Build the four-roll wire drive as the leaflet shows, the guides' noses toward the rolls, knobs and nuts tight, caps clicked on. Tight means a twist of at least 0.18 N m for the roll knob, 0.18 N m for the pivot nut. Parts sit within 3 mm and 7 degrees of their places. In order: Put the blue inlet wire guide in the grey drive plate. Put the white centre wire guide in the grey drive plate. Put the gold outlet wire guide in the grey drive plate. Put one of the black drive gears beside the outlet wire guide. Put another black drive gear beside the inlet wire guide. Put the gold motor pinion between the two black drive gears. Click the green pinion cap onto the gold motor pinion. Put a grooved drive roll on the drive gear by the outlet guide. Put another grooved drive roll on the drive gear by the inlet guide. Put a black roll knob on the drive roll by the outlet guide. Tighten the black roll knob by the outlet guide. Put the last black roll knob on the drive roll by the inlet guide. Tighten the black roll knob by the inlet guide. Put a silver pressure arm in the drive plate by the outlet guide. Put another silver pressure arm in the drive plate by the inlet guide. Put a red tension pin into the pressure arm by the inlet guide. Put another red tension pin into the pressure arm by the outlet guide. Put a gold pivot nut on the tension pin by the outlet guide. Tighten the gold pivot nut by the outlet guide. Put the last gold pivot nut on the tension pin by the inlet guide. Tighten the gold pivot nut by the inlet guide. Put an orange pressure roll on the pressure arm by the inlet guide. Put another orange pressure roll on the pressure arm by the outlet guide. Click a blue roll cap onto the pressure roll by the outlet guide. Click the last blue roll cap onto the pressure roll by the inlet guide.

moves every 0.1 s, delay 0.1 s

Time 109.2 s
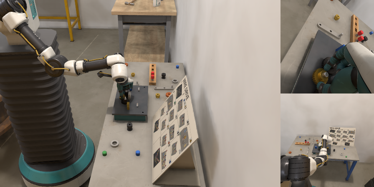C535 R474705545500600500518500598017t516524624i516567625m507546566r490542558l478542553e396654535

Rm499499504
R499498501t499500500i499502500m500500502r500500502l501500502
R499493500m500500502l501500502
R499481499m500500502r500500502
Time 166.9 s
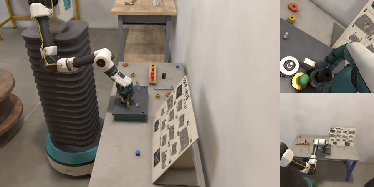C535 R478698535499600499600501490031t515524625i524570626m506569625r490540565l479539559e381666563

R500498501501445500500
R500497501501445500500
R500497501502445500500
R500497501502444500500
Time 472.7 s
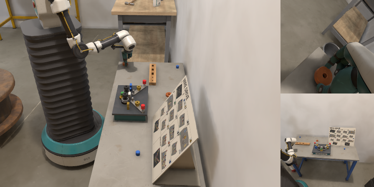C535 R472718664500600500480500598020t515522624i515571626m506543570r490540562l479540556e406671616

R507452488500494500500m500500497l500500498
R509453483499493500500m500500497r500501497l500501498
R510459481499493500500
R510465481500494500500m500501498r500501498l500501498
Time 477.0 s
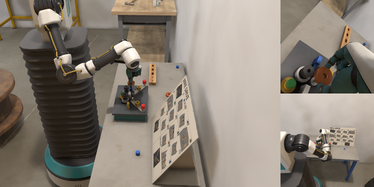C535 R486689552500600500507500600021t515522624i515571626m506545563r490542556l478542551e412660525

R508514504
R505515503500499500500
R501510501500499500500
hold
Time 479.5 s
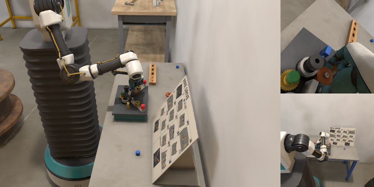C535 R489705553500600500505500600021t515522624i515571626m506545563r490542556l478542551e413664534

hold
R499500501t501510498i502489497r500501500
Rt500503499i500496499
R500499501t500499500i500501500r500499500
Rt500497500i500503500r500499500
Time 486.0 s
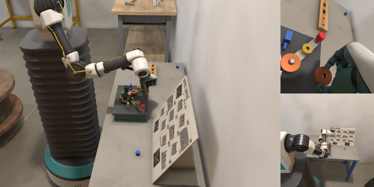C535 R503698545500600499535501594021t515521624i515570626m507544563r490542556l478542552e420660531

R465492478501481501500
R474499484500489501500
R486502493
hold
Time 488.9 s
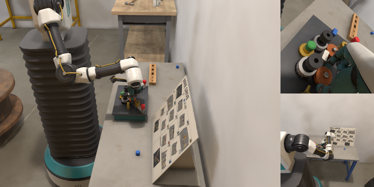C535 R488705535499600500506500600021t515521624i515570626m506545563r490542556l478542551e413657521

hold
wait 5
Rt501513498i501487497r499501500
Rt501506499i501494499
R500500501t500499500i500501500r500499500
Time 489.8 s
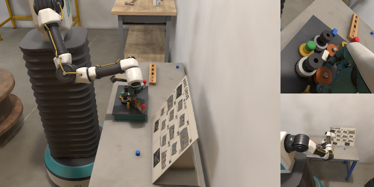C535 R488705535499600500506501600021t515521624i515570626m506545563r490543556l478542551e413657521

Rt500498500i500502500r501499500
R499500500t500496500i500504500
Rt500495500i500507500m500499503r500499502l500499502
R499499501i500505500m500499507r500499504l500499503
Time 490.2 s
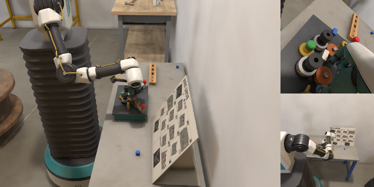C535 R488705535499600500506500600025t515519624i515573626m506545563r491542556l478542551e413657522

Rt500499500m500498507l501498505
Rm500500506r500499506l500499503
Rm500500504l501498503
Rm500501503r500500504l501499503
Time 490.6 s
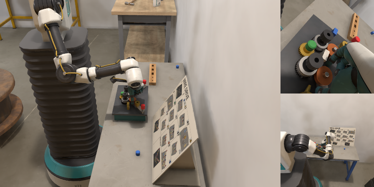C535 R488705535499600500506501600030t515516624i515578626m506543571r491540563l478540556e413658522

R500489499500500499500
R500477497501500499500m500500501r500500502l500500502
R500468486501509499500
R501467471500522499500
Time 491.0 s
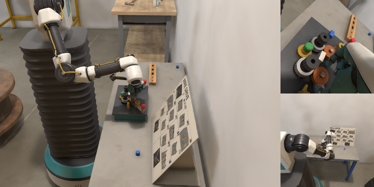C535 R489702534500600500506500600030t515516624i515578626m506544574r491540565l479539559e412656519

R502474460500532500500
R503484456501537500500
R503494456501539500500
R503500458500540500500
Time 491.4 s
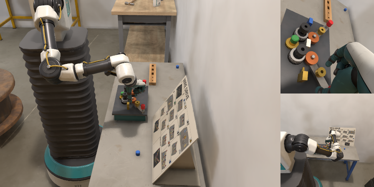C535 R490692518500600500549500587030t515516624i515578626m506543574r491540566l479539560e403642502

R503503460500540500500
R503505462500540499500
R503507463499539499500
R503507463499540500500
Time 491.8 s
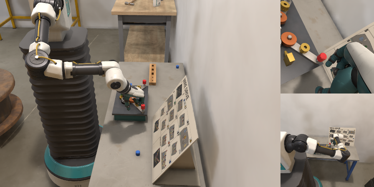C535 R491693501500600501587499549030t515516624i515578626m506543574r491540566l479539560e393629492

R503508464499540500500
R503508463499540500500
R503508463499539500500
R503508462499540500500
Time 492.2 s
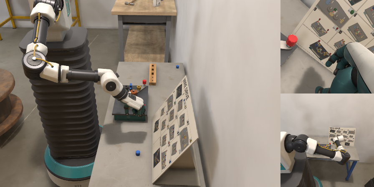C535 R492696488500600501600500503030t515516624i515578626m506543574r491540566l479539560e389630492

R503510461499540500500
R503511459499540500500
R504512457499539500500
R504514456499538501500
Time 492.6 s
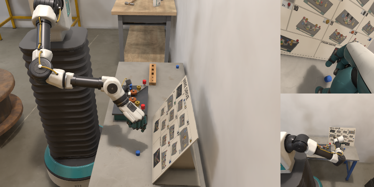C535 R493700472501600501587500451030t515516624i515578626m506543574r491540566l479539560e392641499

R503515462499530501500
R502516471499520501500
R500512484499510501500
R499506494
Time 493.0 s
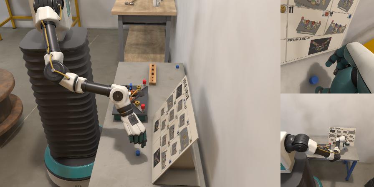C535 R495706455501600501559500419030t515516624i515578626m506543574r491540566l479539560e405648507

hold
hold
hold
hold
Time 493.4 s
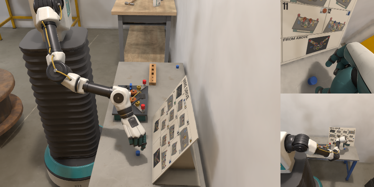C535 R495707454500600501557500418030t515516624i515578626m506543574r491540566l479539560e407649509

R500500501t500501500i500498500
R499505502t500505500i500495500
R499511502499501500500i500494500
R498515502t500505500i500494500
R499516502t500504500
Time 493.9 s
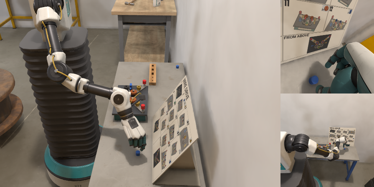C535 R495710454500600500557500418024t515519624i515573626m506543574r491540566l479539560e408650510

R499515502t500501500i500499500
R499514502t500504499i500494499r499500499
R499513501t500502500i500499500r499500500
R499512501t500503499i500496499r500500499
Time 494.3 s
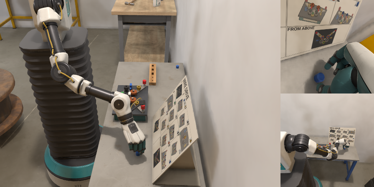C535 R495716455500600500557500418019t516522624i515570626m507543574r491540566l479539560e410652514

R499508501t499500500i500502500r500500501
hold
hold
hold
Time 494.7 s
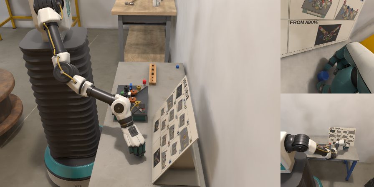C535 R495721455500600500557500418016t515525624i516569625m507543574r490540567l479539560e412653516

Rr500500499
hold
R499497502
hold
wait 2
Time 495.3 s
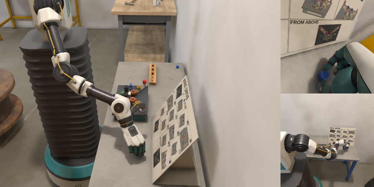C535 R494721455500600500557500418017t515524624i515569625m507543574r490540566l479539560e412653516

Rt500504500i499496500
hold
Ri500495500
Rt500503500i501495500
Rt500503500i501495500
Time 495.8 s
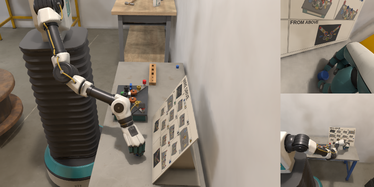C535 R494721455500600500557500418011t515528624i515564625m507543574r490540566l479539560e412653516

Rt500503500i500495500
Rt500499500i500499499
Rt501504499i501494498m500500499l500500499
Rt501510498i502490497m500500497r500500497l501500497
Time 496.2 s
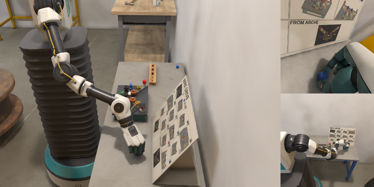C535 R494721455500600500557500418009t515529624i516561625m507543574r490540566l479539560e412653516

Rt501513497i501489497
R499496501i501490497m500500497r500500497l501501497
R499486502t501513496i502488496m500500497r500500497l501501497
R499475505500499500500m500500497
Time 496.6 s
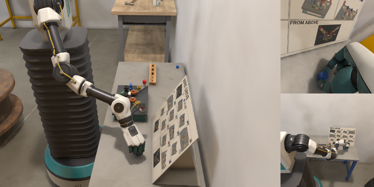C535 R494720455500600500557500418006t515530624i516560625m507544570r490540562l479540556e412653515

R498469519500491500500m500500497r500500497l500500498
R496470536500482500500
R495475548500474500500m500500497r500501497l500500498
R495479554501469500500
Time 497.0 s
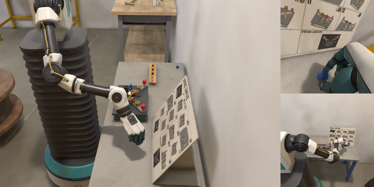C535 R494709464500600499569499428006t515531624i516560625m507544567r490540559l479540553e402651510

R495482555501465501500m500500497r500501498l500501498
R496483553501464501500
R496483551501463500500
R496484549501463500500m500501499r500501499l500501499
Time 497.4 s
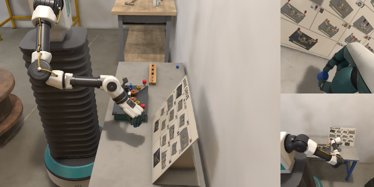C535 R492703482500600499592500461006t515531624i516560625m507544564r490541557l478541551e390645502

R496484548501463500500
R497484548501464500500
R497483549501464500500t502512497r499502500
R497483551501463500500
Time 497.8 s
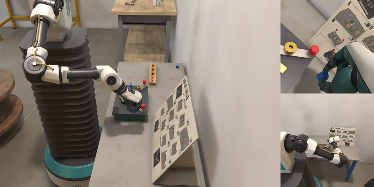C535 R490697501500600499599500510007t515531624i516560625m507545563r490542556l478542551e387637496

R497482553501463500500
R497483553501465500500
R497488551501469500500
R497495545501475500500
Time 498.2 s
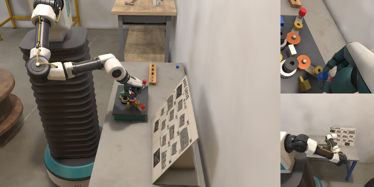C535 R489691522500600499583500556007t515531624i516560625m507545563r490543556l478542551e391638497

R498507530500483500500
R499515515500490500500
R500513504
hold
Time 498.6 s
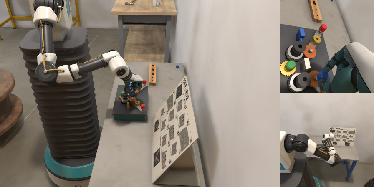C535 R488694534500600500565500576007t515531624i516560625m507545563r490543556l478542551e395649507

R500499501
hold
hold
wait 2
R501499501
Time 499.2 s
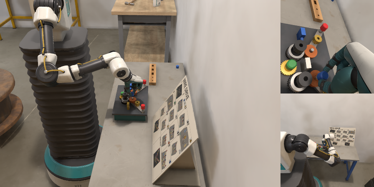C535 R488695534500600500565500576007t515531624i516560625m507545563r490543556l478542551e395650508

hold
hold
R500499501
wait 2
R500500501
R500502501
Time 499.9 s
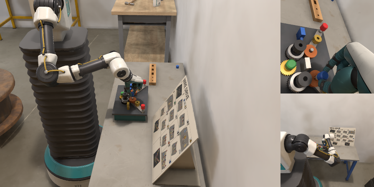C535 R488695534500600500565500576007t515531624i516560625m507545563r490543556l478542551e395651508

R500504502
R500505502
R500505501
R500505501
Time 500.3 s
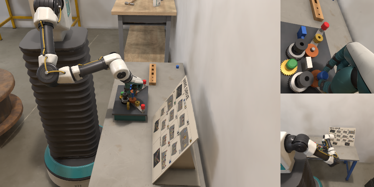C535 R488697534500600500565500576007t515531624i516560625m507545563r490543556l478542551e395652509

R500505501
R500505501
R500504501
R500502501
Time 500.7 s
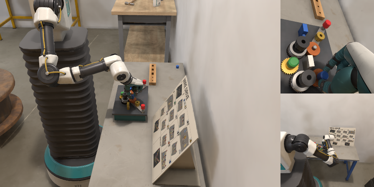C535 R488699534500600500565500576007t515531624i516560625m507545563r490543556l478542551e395653511

R500501501
hold
hold
hold
Rt502521492i503479492m500500501l500500501
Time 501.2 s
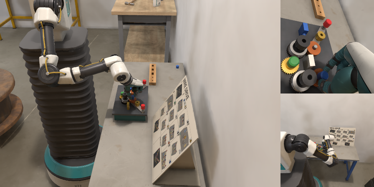C535 R488700534500600500565500576007t515531624i516560625m507545563r490543556l478542551e395654511

Rt503530487i505471486
R500500501t504531487i506470486
R500501501i506470485m500500499
R500502501l501500500
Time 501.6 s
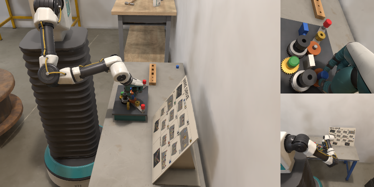C535 R488700534500600500565500576005t515532624i516560625m507545564r490543556l478542551e395654512

R500503501
R500505501
R500507501
R500509501
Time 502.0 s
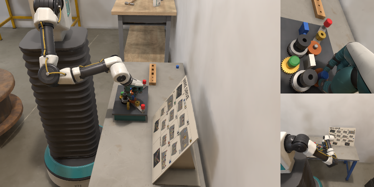C535 R488701535501600500565500576005t515532624i516560625m507545563r490543556l478542551e395655512

R500509500
R500508500
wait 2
R500505500t501519494i503481493
R500502500t500503499i500497499
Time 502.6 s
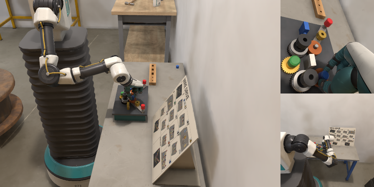C535 R488701535501600500565499576006t516531624i516559625m507545563r490543556l478542551e395655513

R500500500t500498500i500502500
R500498500t500497500i500504500
Rt500494500i500506500m500500502r500499501l500499501
R500495501t500494500i500507500r500499502l500500503
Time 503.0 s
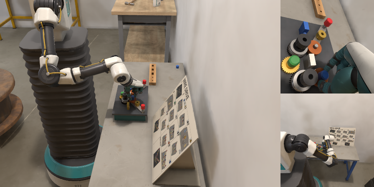C535 R488701534500600500565500576011t515528624i516563625m507545563r490543557l478542551e395655512

R501486499500500501500t500497500m500498507r500499503l500499504
R503476494500502501500m499498508r501497504
R508474485500513501500m499499507r500498504l501498505
R511478478500525500500m500501504r500499504l501498503
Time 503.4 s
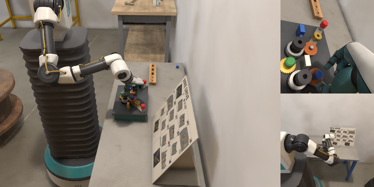C535 R489697533499600500566500576017t515524624i516569625m507543570r490541560l478541555e396652509

R511485476500534500500i499500500m500501502r500500502l501499503
R511490477499537500500m500501502r500500502
R510494478499538500500r500500502
R511496479499538500500l500500501
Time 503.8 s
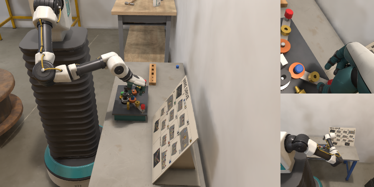C535 R494690522499600500593501537017t515524624i515570625m506543574r490540564l479539559e393647504

R511497477499538500500r500500501
R512499476499537500500
R511504478499529500500
R509508482499519500500
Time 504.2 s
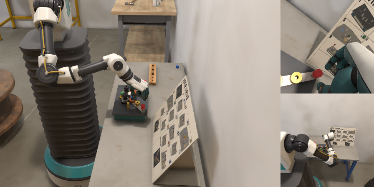C535 R498690513499600501599501487018t515524624i515570625m506544574r490540566l479539560e394653510

R505507490499510500500
hold
hold
R499498501
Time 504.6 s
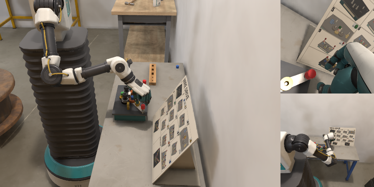C535 R500692509499600501597501474018t515524624i515570625m506544574r490540566l479539560e397656515

hold
B502504504
B506516516
B511530530
B515539539
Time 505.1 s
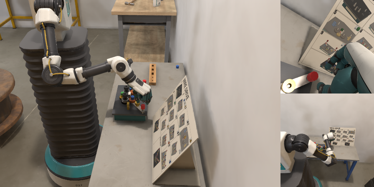C535 R502692513499600501597501476018t515524624i515570625m506544574r490540566l479539560e400656518

B516540540
B513532531
B507517517
hold
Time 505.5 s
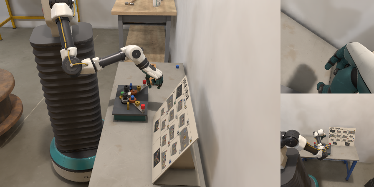C535 R518691547499600499599501487018t515524624i515570625m506544574r490540566l479539560e415657537

B499500501
B500500501
B501502503
B502504504
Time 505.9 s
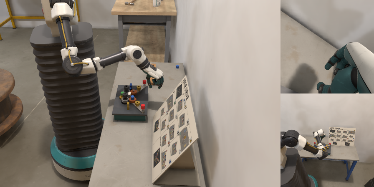C535 R518692545499600501599501488018t515524624i515570625m506544574r490540566l479539560e416656537

B502505504
B502506505
B502506506
B503506507
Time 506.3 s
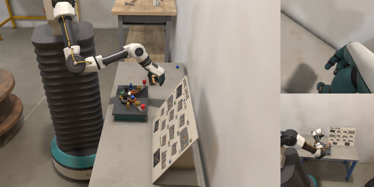C535 R521692552499600500599501490018t515524624i515570625m506544574r490540566l479539560e418656541

B503507507
B503508507
B503508508
B504508509
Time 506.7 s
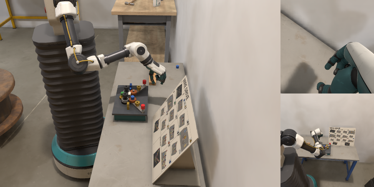C535 R522692556499600500600501491018t515524624i515570625m506544574r490540566l479539560e420656544

B504509510
B504510510
B504510510
B504510510
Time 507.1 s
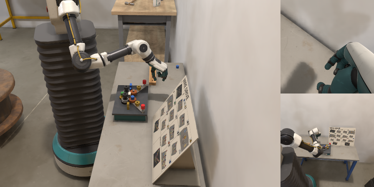C535 R526692565499600500600501495018t515524624i515570625m506544574r490540566l479539560e424656550

B504510510
B504510510
B504510510
B504509510
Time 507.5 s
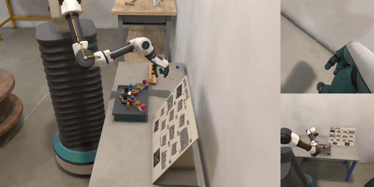C535 R528692574499600500600501498018t515524624i515570625m506544574r490540566l479539560e427656555

B504509509
B504509509
B504509509
B503509509
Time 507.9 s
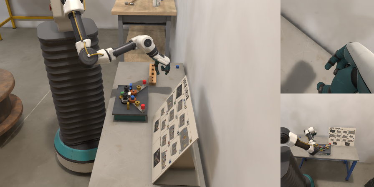C535 R531692582499600500600501501018t515524624i515570625m506544574r490540566l479539560e430656561

B503508508
B503507508
B503507507
B503506506
